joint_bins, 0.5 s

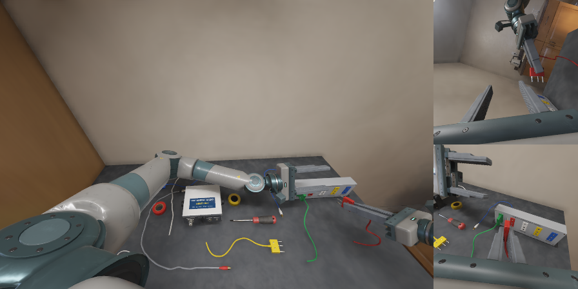R joints 32 58 -36 111 -97 46 -19, 635 -241 172, 49 67 -56, 78 -62 -6, 11. L joints 58 29 -86 107 -51 -21 -134, 638 -126 258, 52 -85 9, -33 -29 -90, 68. Torso joints 805. Base. Head 29 38. Camera 131 40 694, 69 39 -61, 48 -87 0

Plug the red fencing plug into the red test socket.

79 73 148 111 17 79 170 0 127 145 144 123 121 155 142 135 128 128 128 128 128 128
